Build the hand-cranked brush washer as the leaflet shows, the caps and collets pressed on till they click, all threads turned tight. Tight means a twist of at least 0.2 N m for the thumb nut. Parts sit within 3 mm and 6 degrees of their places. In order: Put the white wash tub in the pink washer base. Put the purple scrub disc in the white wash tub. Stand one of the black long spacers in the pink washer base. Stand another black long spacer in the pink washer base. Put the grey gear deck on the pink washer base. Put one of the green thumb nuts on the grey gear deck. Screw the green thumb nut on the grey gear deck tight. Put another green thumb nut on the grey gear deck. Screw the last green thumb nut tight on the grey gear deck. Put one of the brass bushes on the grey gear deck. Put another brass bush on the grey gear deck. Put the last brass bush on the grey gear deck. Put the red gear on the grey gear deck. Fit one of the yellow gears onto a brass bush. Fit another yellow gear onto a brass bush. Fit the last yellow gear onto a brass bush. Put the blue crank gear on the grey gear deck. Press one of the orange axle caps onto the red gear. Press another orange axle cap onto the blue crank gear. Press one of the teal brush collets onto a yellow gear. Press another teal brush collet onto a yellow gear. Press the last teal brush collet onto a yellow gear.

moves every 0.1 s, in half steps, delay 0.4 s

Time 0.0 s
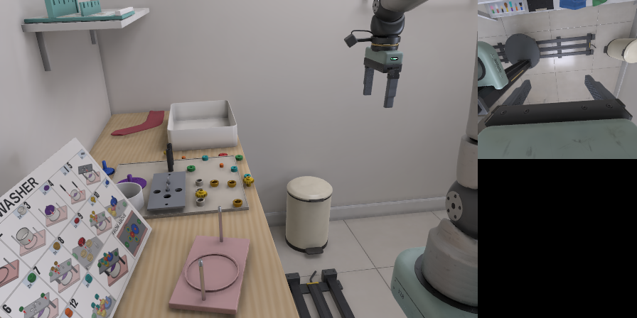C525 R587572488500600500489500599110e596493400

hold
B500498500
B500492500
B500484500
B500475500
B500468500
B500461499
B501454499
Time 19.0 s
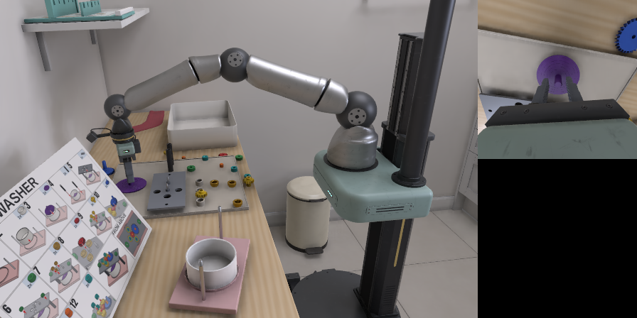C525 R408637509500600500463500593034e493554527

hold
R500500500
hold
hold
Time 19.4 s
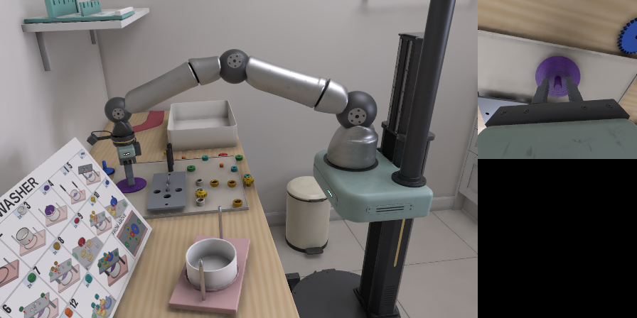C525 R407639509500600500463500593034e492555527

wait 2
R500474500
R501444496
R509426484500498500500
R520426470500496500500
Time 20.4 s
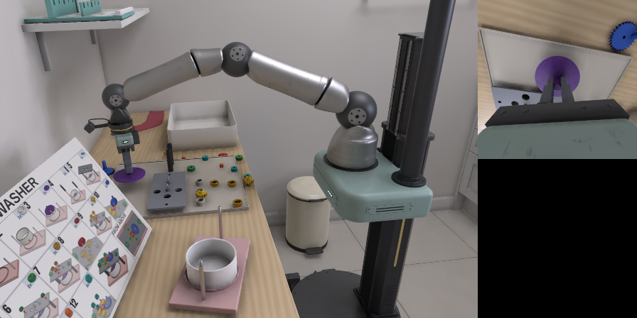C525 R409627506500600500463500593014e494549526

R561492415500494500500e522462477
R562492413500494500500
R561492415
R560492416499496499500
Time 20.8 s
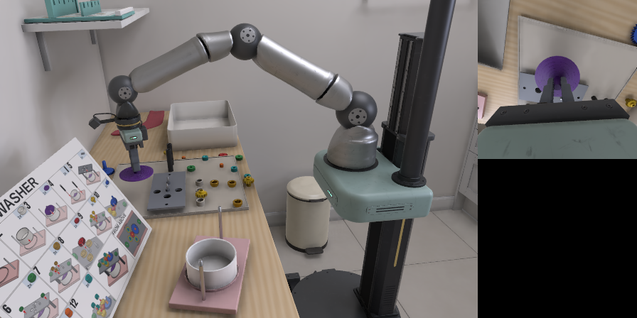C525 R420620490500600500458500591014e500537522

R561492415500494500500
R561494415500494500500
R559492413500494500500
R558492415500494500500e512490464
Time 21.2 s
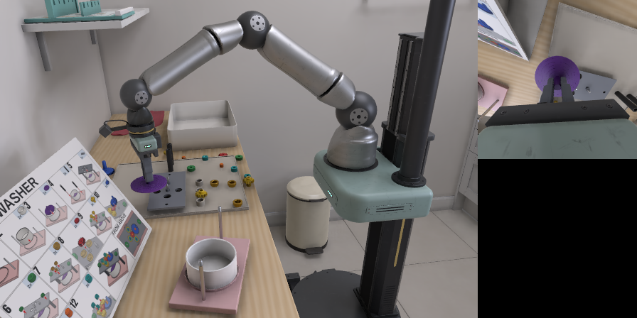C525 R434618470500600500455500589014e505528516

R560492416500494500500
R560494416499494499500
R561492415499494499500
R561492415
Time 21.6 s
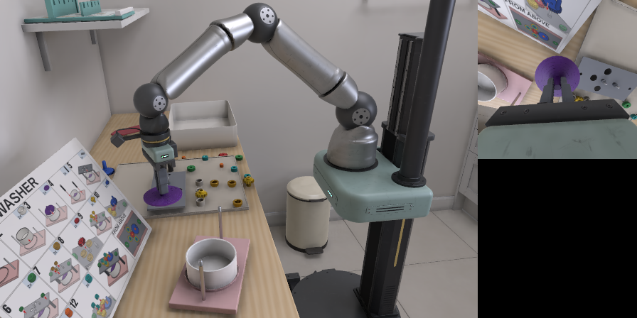C525 R447616451500600500451500587014e510523507

R561492415500496500500
R560494416500494500500
R558498417500494500500
R554504422500494500500e504514455
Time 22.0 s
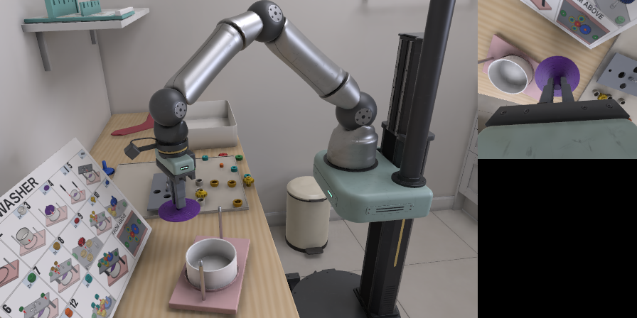C525 R461615432500600500447500585014e512521498

R541518442
R524532465499498499500
R512536484
R503530494
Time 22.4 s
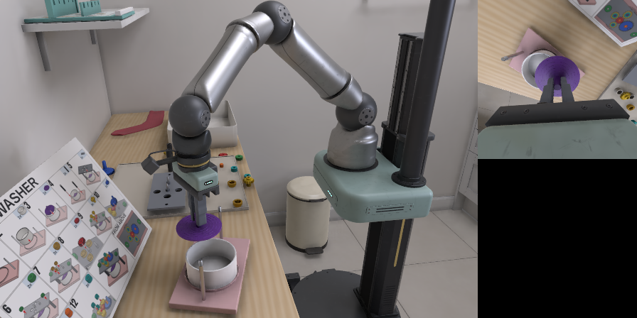C525 R474614413500600500444500583014e516521487

R500516500
hold
hold
hold
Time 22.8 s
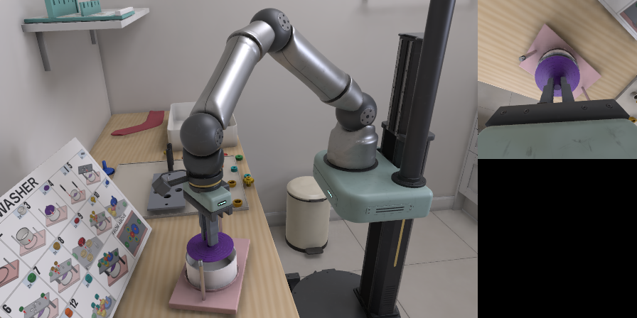C525 R479621406500600500442501582014e515525481

R500504500
R501508501
R500510500
R500512500
R500520500
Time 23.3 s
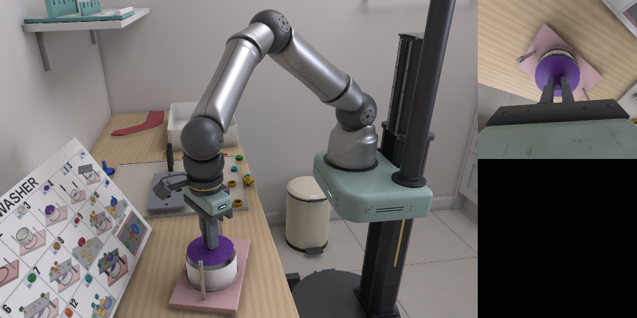C525 R478622406500600500442501582014e514526481

R500528500
R500538500
R500546500
R500538500
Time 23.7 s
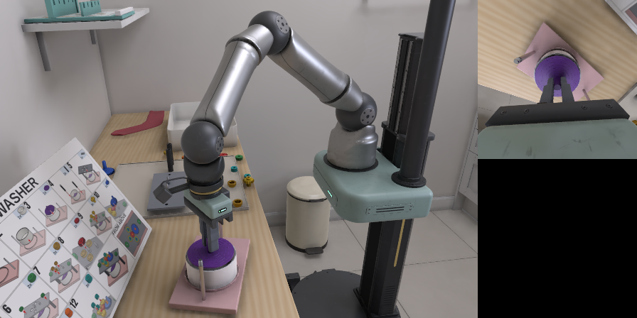C525 R479624406500600500442501582014e514527480

R500524500
R500512500
hold
R500500500
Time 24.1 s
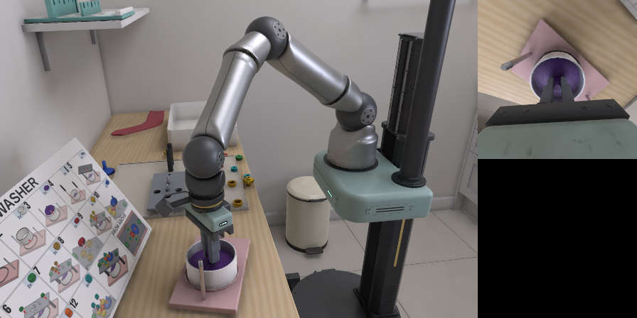C525 R479632406500600500442501582014e512530478

hold
R500500500500500500510
R500500500500500500508
hold
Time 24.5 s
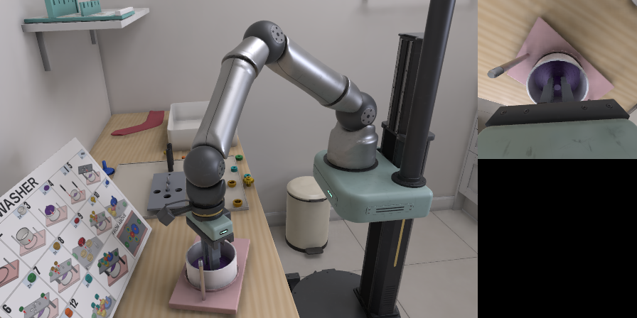C525 R479636406500600500442500582014e511532477

hold
hold
hold
R500474500
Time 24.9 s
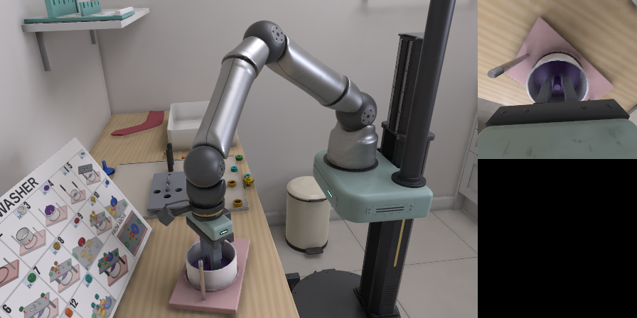C525 R479636406500600500442500582022e511532477

R499448501500500500514e509478517
R494438521e509470531
R484442543
R477458569
R470476587
R465488596
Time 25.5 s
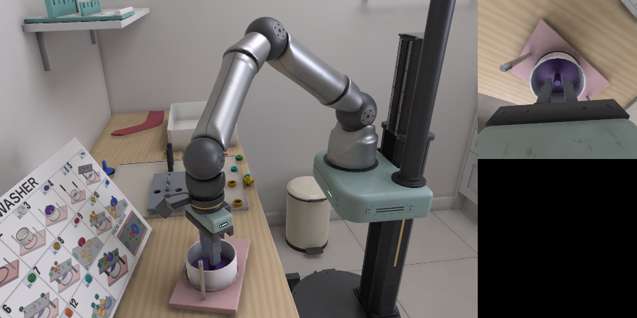C525 R479630406500600500442500582022e512529479

R465490596
R466492597e503482564
R466492597500498500500e505486562
R465492596e509486558
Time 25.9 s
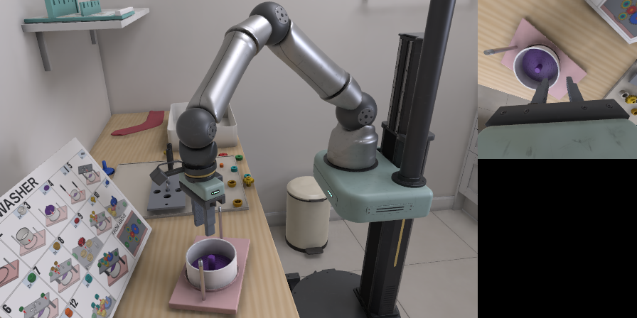C525 R474621421500600499442501582036e515521491

R466492594e509488555
R466492597e509490552
R466492597e510492551
R466492597e510496548
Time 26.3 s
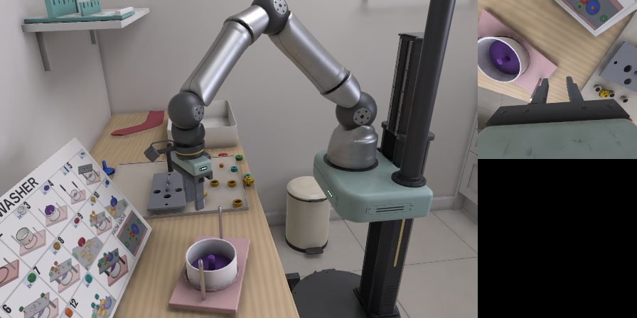C525 R466619442500600499442501581036e516517505

R465492596e509498546
R466490594e507500545
R468492596e506502544
R466492594501498501500e504504542
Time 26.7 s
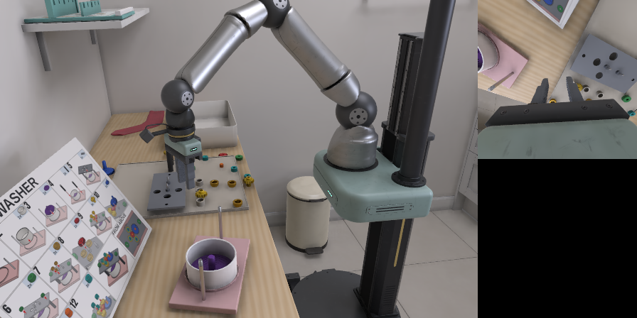C525 R459617464500600499442501581036e519514517

R465492596
R466492597
R466492597
R466492597
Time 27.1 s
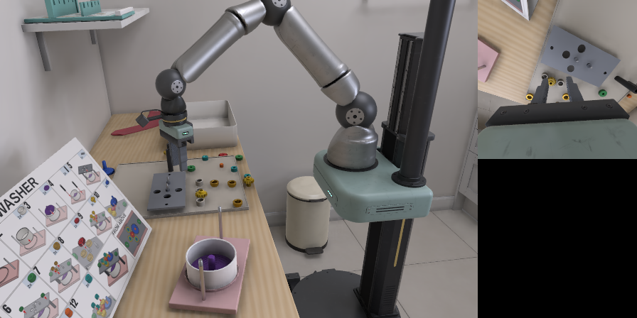C525 R452615486500600499442501581036e520514527

R465492596
R466496594
R469502586e491528538
R478520564
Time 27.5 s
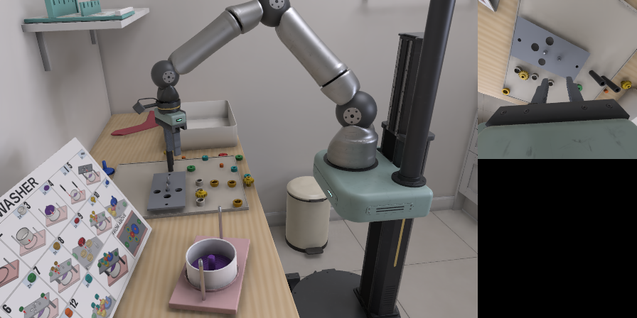C525 R444613507500600500441500581036e521516536

R487534537
R493534516
R497530506
R500516500
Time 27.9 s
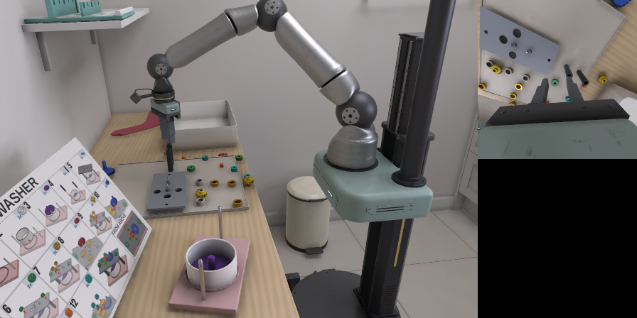C525 R437612528500600500441500581036e520521545

hold
hold
R500512500
R500524500
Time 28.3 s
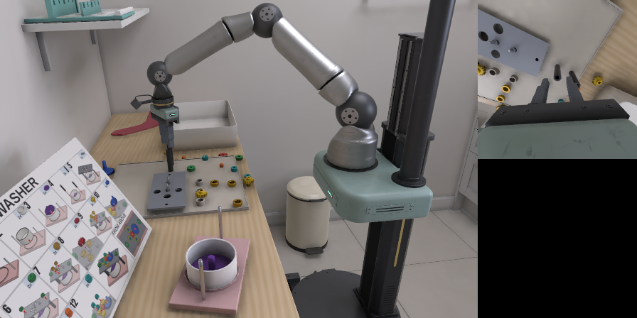C525 R435619534500600500441500581036e517525547

R500530500
R499530499
R500528500
R500524500
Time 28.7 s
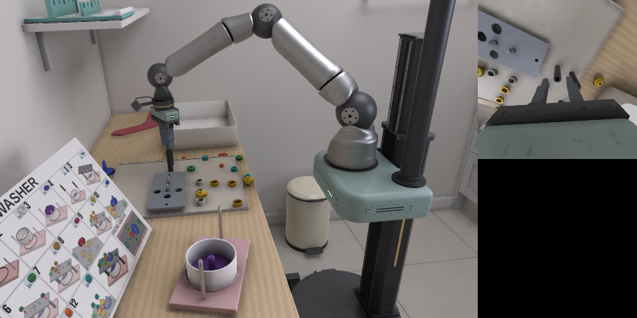C525 R435621534500600500441500581036e517525547

R500514500
hold
hold
R500498500500500500464
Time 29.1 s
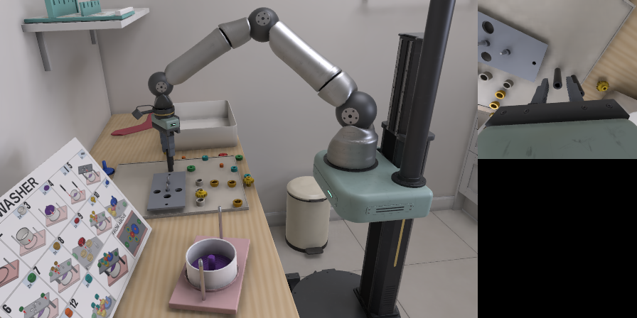C525 R435627534500600500441500581036e515528548

hold
hold
hold
hold
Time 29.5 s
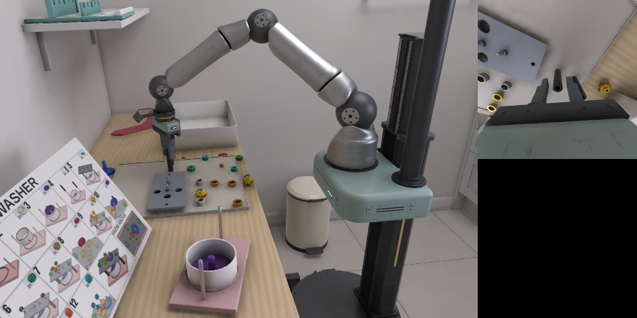C525 R435629534500600500441500581036e514529548

hold
R500472500
R501444496
R511432477
R521438457
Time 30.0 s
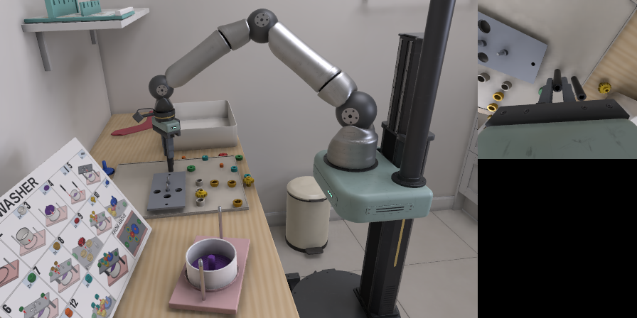C525 R435629533500600500441500581017e514529548

R535452431e526462475
R542470414
R545480405
R546482404
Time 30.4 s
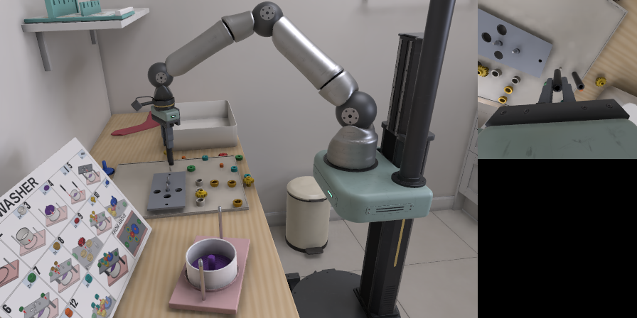C525 R437617530499600500441500581017e518524546

R546484404
R546484404499502499500
R546484404
R546482404e513482463
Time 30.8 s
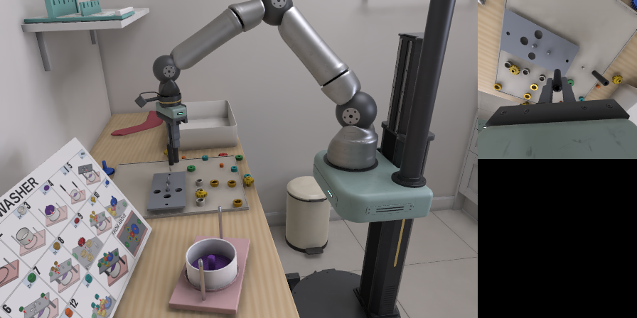C525 R446611511499600500441499581017e523515538

R545482405500500500500e510486466
R545484405
R545484405
R546484404
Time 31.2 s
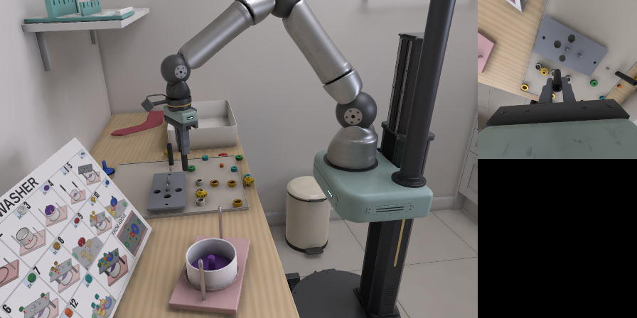C525 R456607489500600500442500581017e528509528

R546484404
R546484404
R545484405500502500500
R542486411e493506463
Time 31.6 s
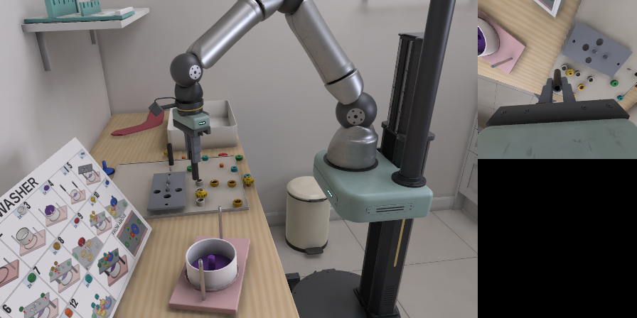C525 R466603467500600500442500581017e530506520

R537492422
R529498437
R521504454
R515508473
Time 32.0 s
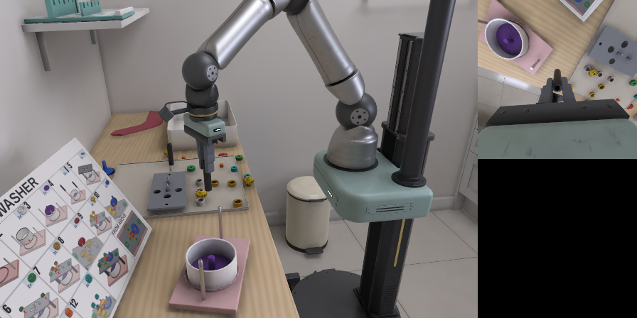C525 R476600446500600500442499582017e531505510

R508508488
hold
hold
hold
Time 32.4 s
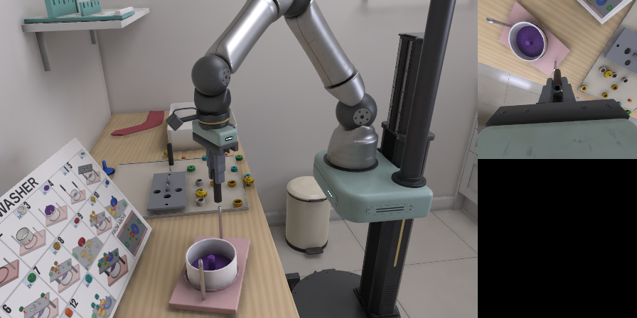C525 R482600433500600500442500582017e529507503

R499502499
R497506500
R499510501
R500514500
R500520500
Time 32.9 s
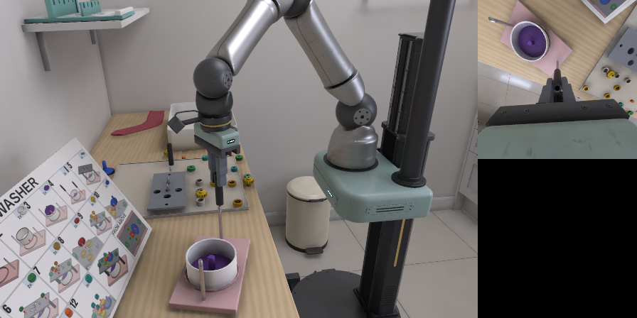C525 R483600432500600500442500582017e529507502

R500528500
R500542500
R500554500
R500558500
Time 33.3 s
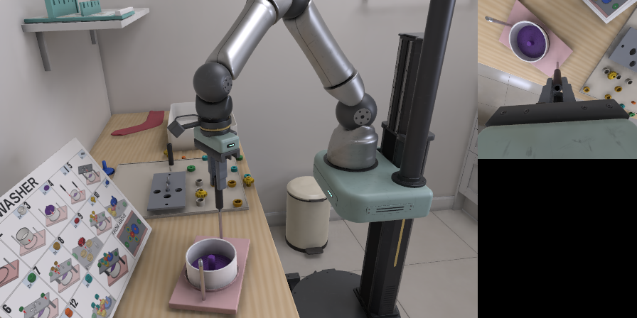C525 R482603432500600500442500582017e528508502

R500558500
R500556500
R500548500
R500536500
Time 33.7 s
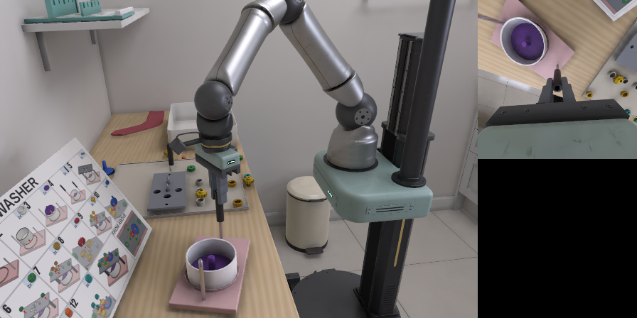C525 R482613432500600500442500582017e524510500

R500524500e484512499
R500512500
hold
hold
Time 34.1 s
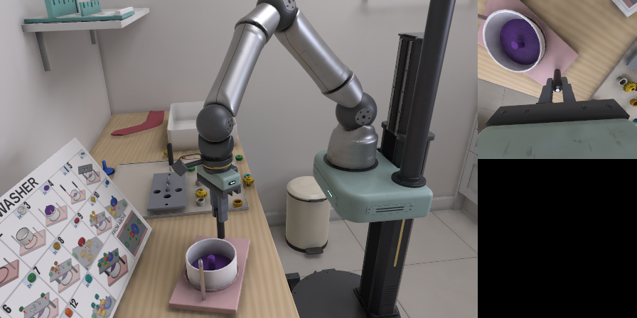C525 R482625432500600500442500582017e520515498

R500500500500500500510
R500500500500500500509
hold
hold
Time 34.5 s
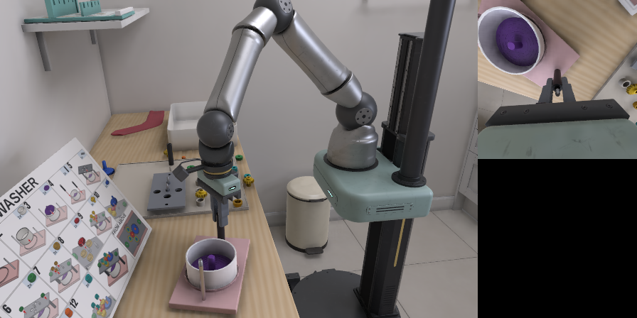C525 R482627432500600500442500582017e518516497

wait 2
R500496500
R500474500
R500448500500500500510
R500428503
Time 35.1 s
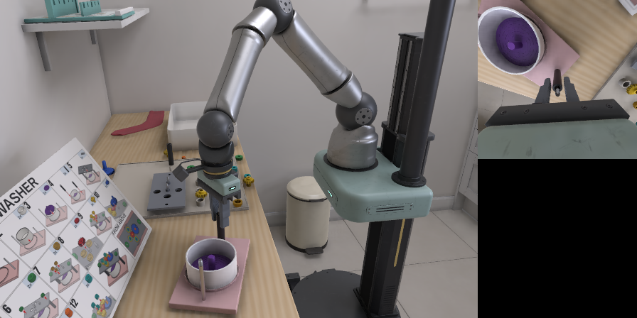C525 R482627432500600500442500582026e518516497

R495422511
R480444545500498500500
R467474576500496500500
R458496592500496500500
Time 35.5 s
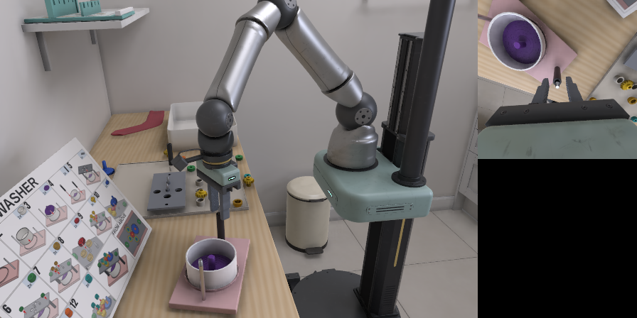C525 R482619432500600500442500582036e520514499

R459504593500496500500e502498554
R459508593501496499500
R458508595501496499500
R459508593500496500500
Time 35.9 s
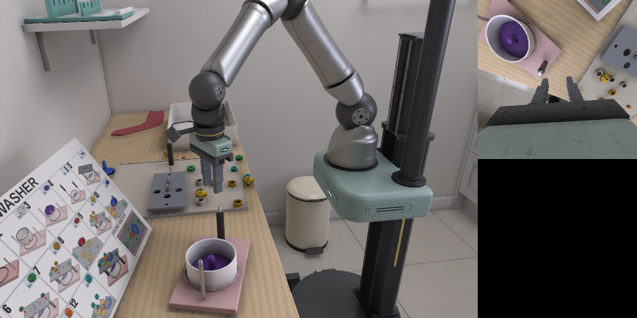C525 R477609445499600500441500581036e527508506

R459506593
R459506593500496500500
R458508592
R459508593500496500500e493514546
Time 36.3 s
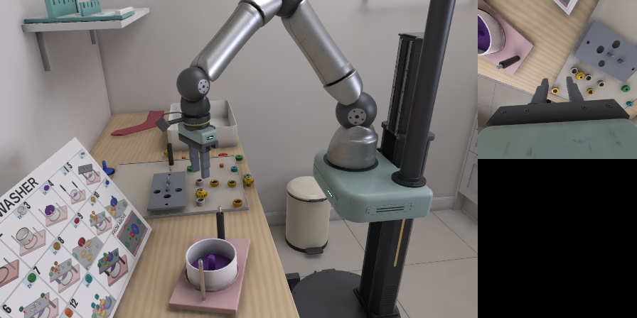C525 R468611466500600500438500579036e527508517

R459508593e492516547
R459508593501496501500e492518544
R459508593
R459508593500496500500
